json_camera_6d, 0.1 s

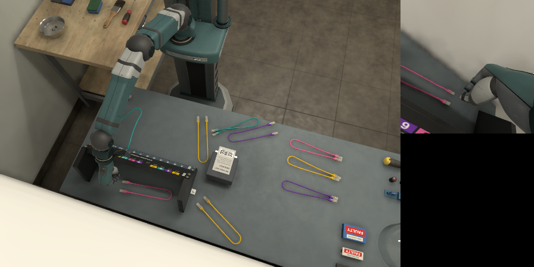R -345 180 1133, 11 23 97, -36 92 -18, 0, tips 15 40 124, 17 51 125, 6 44 71. Base. Camera 2090, -5 -38 -93
{"arm": {"position": [-0.345, 0.180, 1.133], "rotation": [0.927, 0.325, -0.185, -0.357, 0.916, -0.181], "gripper": 0.000, "thumb": [0.015, 0.040, 0.124], "index": [0.017, 0.051, 0.125], "middle": [0.006, 0.044, 0.071]}, "base": [0.000, 0.000, 0.000]}

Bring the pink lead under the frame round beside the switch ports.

{"arm": {"position": [-0.343, 0.192, 1.162], "rotation": [0.927, 0.324, -0.188, -0.351, 0.927, -0.130], "gripper": 0.000, "thumb": [0.015, 0.044, 0.123], "index": [0.017, 0.047, 0.125], "middle": [0.006, 0.044, 0.068]}, "base": [0.000, 0.000, 0.000]}
